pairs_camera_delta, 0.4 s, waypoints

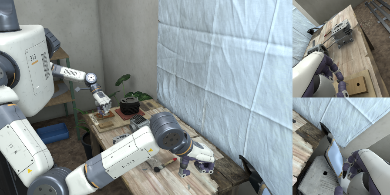R 147 227 717, 5 90 44, 91 -22 35, 22, tips 16 21 107, 17 73 108, 6 44 74, -10 40 66, -22 39 60. L -248 104 1381, 8 93 35, -68 -21 70, 0, tips 18 -35 106, 19 -52 108, 7 -45 64, -10 -42 57, -22 -42 51. Base. Camera 764, 0 -91 -42

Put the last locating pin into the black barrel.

R: position x=+0 y=+1 z=+1 rotation rx=+0.2 ry=+0.4 rz=+0.4 grip=+1 thumb thumb_x=+0 thumb_y=+0 thumb_z=+0 index index_x=+0 index_y=+0 index_z=+0 middle middle_x=+0 middle_y=+0 middle_z=+0 ring ring_x=+0 ring_y=+0 ring_z=+0 little little_x=+1 little_y=+0 little_z=-1 | L: position x=+33 y=-80 z=+26 rotation rx=-0.1 ry=+0.0 rz=+0.0 thumb thumb_x=-1 thumb_y=-3 thumb_z=-1 index index_x=+1 index_y=+5 index_z=-3 middle middle_x=+0 middle_y=+0 middle_z=+0 ring ring_x=+0 ring_y=-1 ring_z=-1 little little_x=+1 little_y=+0 little_z=+0 | base forward=+0 left=+0 turn_left=+0.0
